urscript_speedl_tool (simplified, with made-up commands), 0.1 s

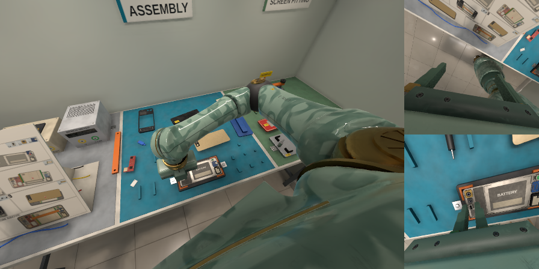R -74 478 191, 0 100 0, 95 0 32, 15. L -443 229 -35, 0 100 1, 83 0 55, 110. Base. Camera 1327, 0 78 63, 100 0 0

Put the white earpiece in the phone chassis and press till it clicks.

right: speedl(in_tool([0.001, 0.001, -0.027, 0.00, 0.00, 0.00]), a=5)
right: rq_move(205)
left: speedl(in_tool([0.000, 0.000, 0.000, 0.00, 0.00, 0.00]), a=5)
left: rq_move(0)
set_base([0.000, 0.000, 0.00])
